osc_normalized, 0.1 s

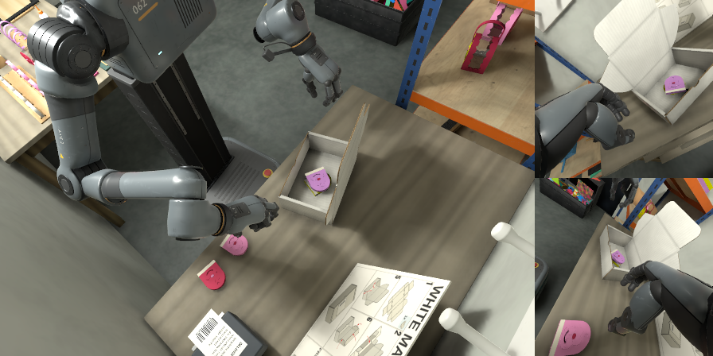R 462 -252 120, 3 -2 -100, 42 91 -1, 68, tips 16 4 123, 27 89 125, 6 89 124, -13 40 67. L 427 132 155, 0 -1 -100, -100 7 -1, 25, tips 17 -26 123, 25 -68 124, 6 -67 125, -13 -40 67. Base. Camera 741 -409 869, -37 32 -87, 82 55 -15

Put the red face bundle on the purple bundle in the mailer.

[-0.054, -0.142, -0.013, -0.001, 0.009, 0.054, -0.43, 0.000, 0.000, 0.000, 0.000, 0.000, 0.000, 0.000, 0.000, 0.000, 0.000, 0.000, 0.000, 0.000, 0.000, 0.000, 0.000, 0.000, 0.000, 0.47, 0.000, 0.000, 0.000, 0.000, 0.000, 0.000, 0.000, 0.000, 0.000, 0.000, 0.000, 0.000, 0.000, 0.000, 0.000]
